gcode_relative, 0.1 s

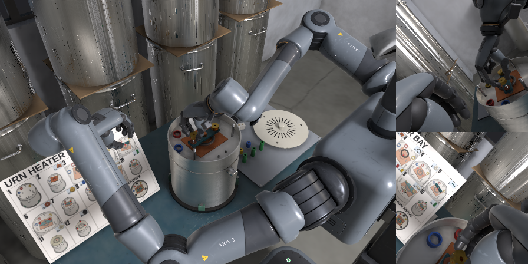R 477 158 283, 0 -1 -100, 99 15 0, 18, tips 17 30 124, 25 65 124, 6 64 124, -14 43 56. L 523 367 373, 10 -33 -94, -26 90 -35, 20, tips 17 -29 123, 25 -65 125, 6 -65 124, -14 -66 121. Base. Camera -51 624 991, 52 -48 -70, -67 -74 0

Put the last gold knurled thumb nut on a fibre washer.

T1 G91 G1 X0.0 Y0.2 Z-1.5 A0.0 B0.0 C0.0 S2.7
T2 G91 G1 X0.0 Y0.0 Z0.0 A0.0 B0.0 C0.0 S20.1
